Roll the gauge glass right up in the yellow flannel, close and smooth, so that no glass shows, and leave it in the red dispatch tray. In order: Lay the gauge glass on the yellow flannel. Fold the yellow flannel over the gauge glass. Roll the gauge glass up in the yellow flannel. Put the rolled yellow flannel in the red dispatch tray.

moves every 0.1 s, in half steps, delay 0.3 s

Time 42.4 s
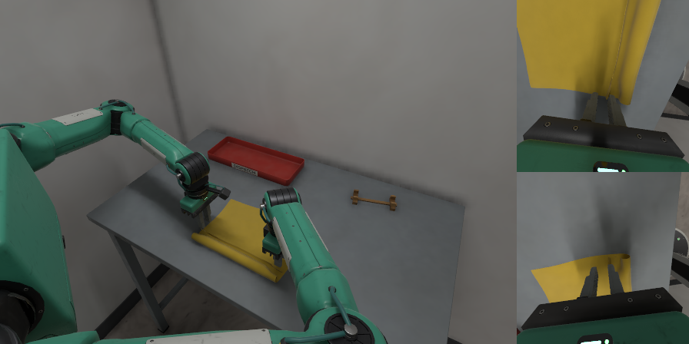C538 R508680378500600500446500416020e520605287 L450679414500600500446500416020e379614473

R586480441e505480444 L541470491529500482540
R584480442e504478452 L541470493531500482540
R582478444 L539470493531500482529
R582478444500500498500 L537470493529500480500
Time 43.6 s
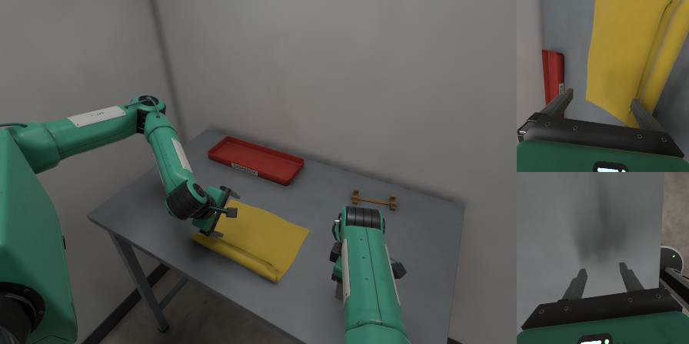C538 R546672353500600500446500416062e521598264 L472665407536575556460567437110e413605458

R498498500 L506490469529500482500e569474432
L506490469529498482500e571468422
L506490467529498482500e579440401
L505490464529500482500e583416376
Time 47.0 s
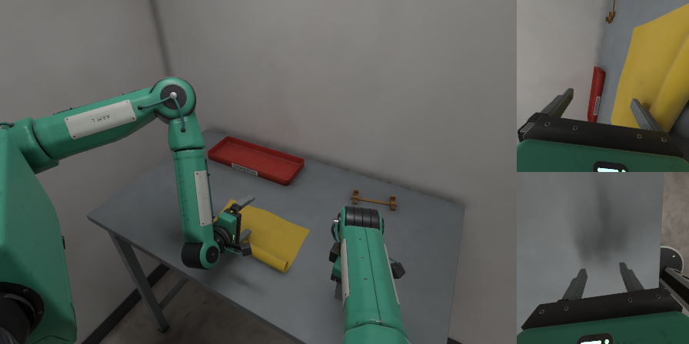C538 R546672353500600500446500416062e521598264 L488666411551526582486597478109e444578420

L515490528
L501476506500500500500
L480472471
L461476445
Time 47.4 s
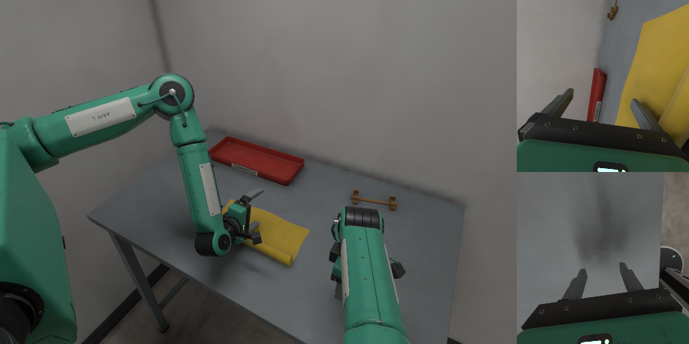C538 R546672353500600500446500416062e521598264 L494668421551526582486597478109e442576425

L452480431
L456482436
L471488460
hold
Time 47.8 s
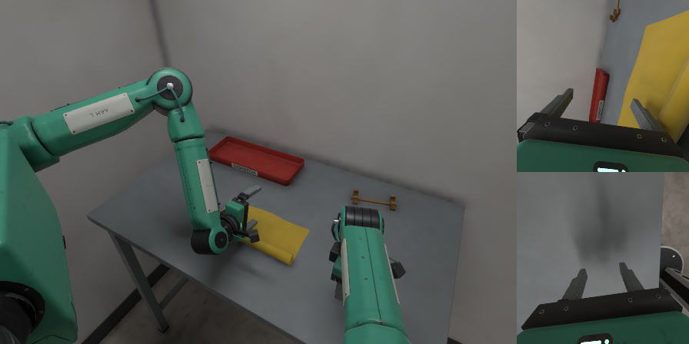C538 R546672353500600500446500416062e521598264 L489663413552526581486596478110e443574422

hold
hold
hold
hold
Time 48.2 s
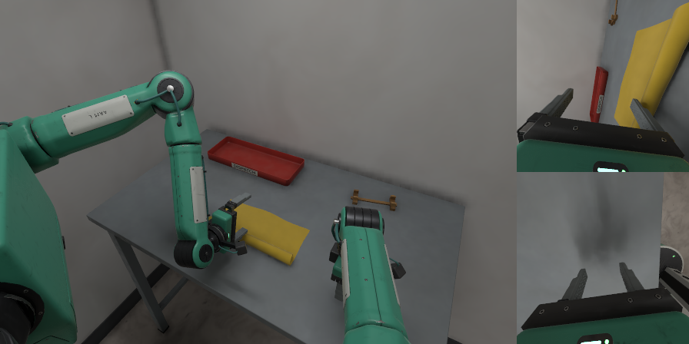C538 R546672353500600500446500416062e521598264 L484661406552526582486596478110e444575420

hold
L498498502
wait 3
L498510502
L498520502500502498500e505514493
L498518500
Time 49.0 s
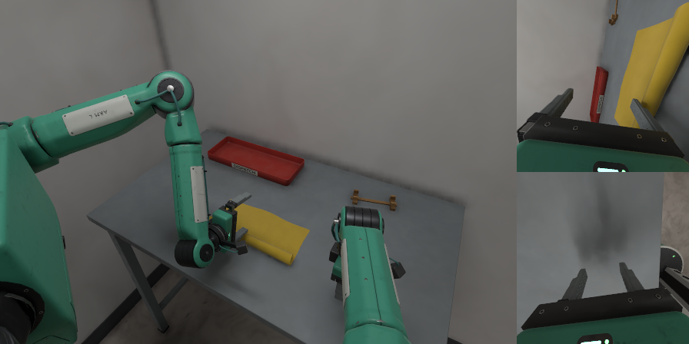C538 R546672353500600500446500416062e521598264 L485661407551526582486597478110e444575420

L500510502
L511508522
L523508543
L531506556
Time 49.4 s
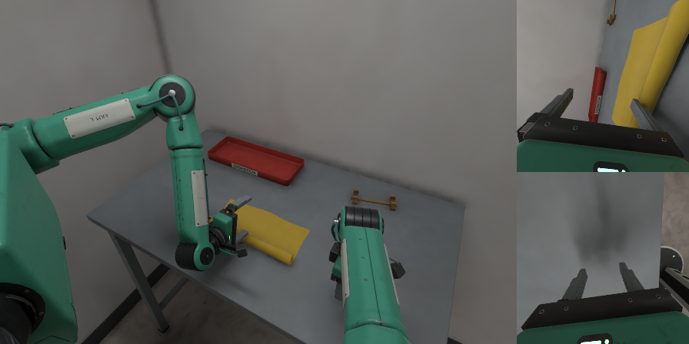C538 R546673353500600500446500416062e521598264 L485664407552526581486597478110e445577419

L533506559
L533506557
L531508554
L531508554
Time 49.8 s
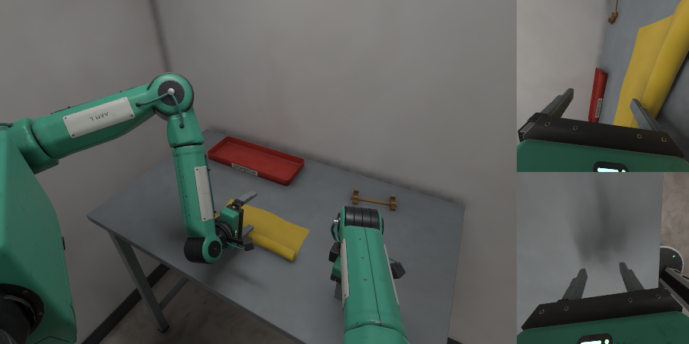C538 R545672353500600500446500416062e521598264 L491665416552525581487597478109e443576423

L532508552
L531510554e486520530
L528508552e483524534
L516494534e487510525
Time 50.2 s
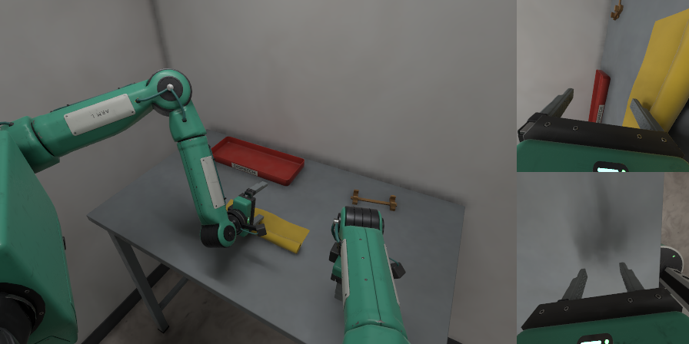C538 R546672353500600500446500416062e521598264 L498666427552526581486597478109e440575428

L501476506
L480470471
L461476443
L454478432
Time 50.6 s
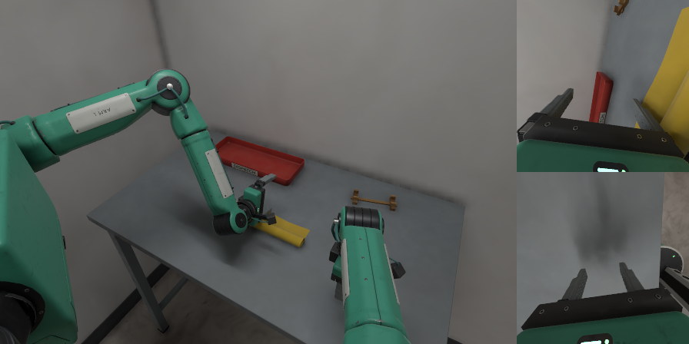C538 R546673353500600500446500416062e521598264 L503667436552526581486597478110e438577433

L456480438
L471488462
hold
L498500500
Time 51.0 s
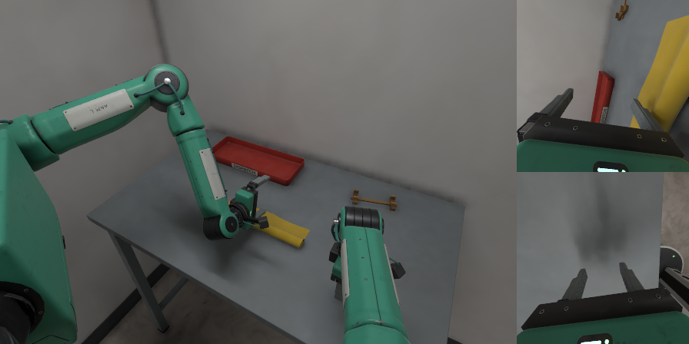C538 R546672352500600500446500416062e521598264 L496661424553526581486597478110e439574430

hold
hold
hold
L496508499
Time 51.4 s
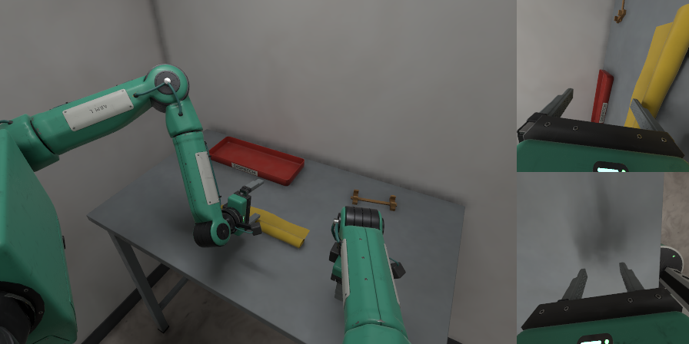C538 R546672353500600500446500416062e521598264 L494661421552526581486597478110e439574429

L496516499500498502500
L498516500
L501510504500500500500
L508508519
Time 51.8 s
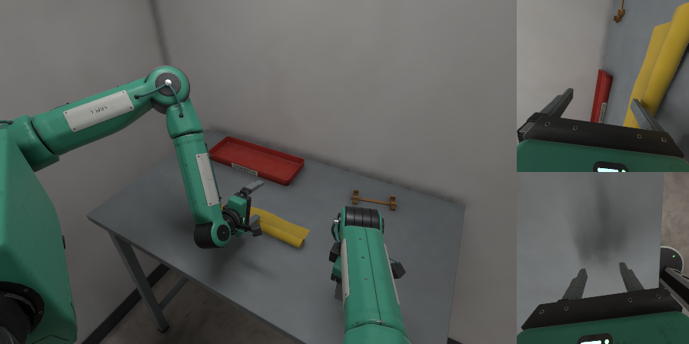C538 R546672353500600500446500416062e521598264 L493663420552526582486597478110e440576429

L519506537
L526502546
L526500548
L526502546
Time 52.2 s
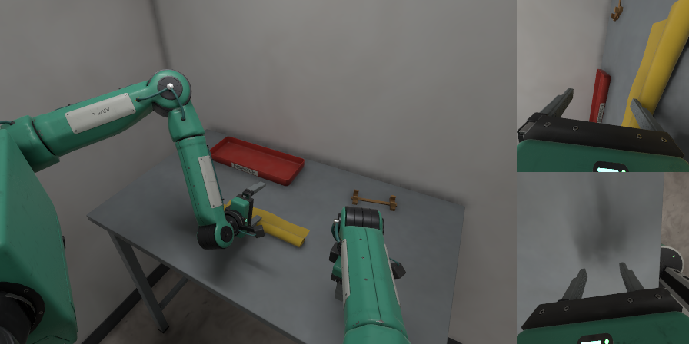C538 R546672353500600500446500416062e521598264 L496665424552526582486597478109e439577430

L526504546e495500507
L524506545
L524506545
L526506546e489522521
